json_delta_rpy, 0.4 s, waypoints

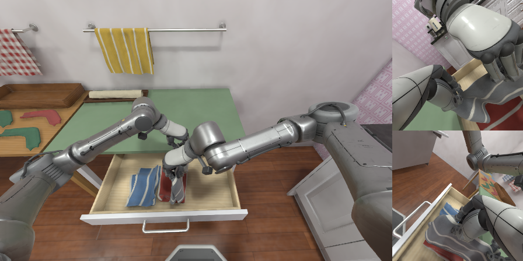R 404 73 901, 0 0 -100, 0 100 0, 0, tips 18 44 133, 24 60 135, 7 61 135, -11 57 131. L 529 74 901, 0 0 -100, 0 100 0, 0, tips 18 -46 133, 25 -61 135, 7 -60 135, -11 -55 132. Base. Head 0 46. Camera 136 1 1425, 69 0 -72, 0 -100 0

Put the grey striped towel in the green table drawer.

{"right": {"position": {"x": 0.4, "y": -11.0, "z": -46.5}, "rotation": {"roll": 0.6, "pitch": -0.1, "yaw": -0.1}, "thumb": {"thumb_x": 1.0, "thumb_y": 15.0, "thumb_z": -6.0}, "index": {"index_x": -1.5, "index_y": -9.9, "index_z": -4.0}, "middle": {"middle_x": -0.5, "middle_y": -4.8, "middle_z": -2.5}, "ring": {"ring_x": 0.0, "ring_y": 0.0, "ring_z": -0.4}}, "left": {"position": {"x": 0.1, "y": -10.8, "z": -46.6}, "rotation": {"roll": 1.2, "pitch": -0.3, "yaw": 0.5}, "thumb": {"thumb_x": 1.0, "thumb_y": -14.1, "thumb_z": -5.9}, "index": {"index_x": -1.8, "index_y": 11.7, "index_z": -4.1}, "middle": {"middle_x": -0.5, "middle_y": 5.2, "middle_z": -2.5}, "ring": {"ring_x": 0.0, "ring_y": -0.4, "ring_z": 0.0}}}
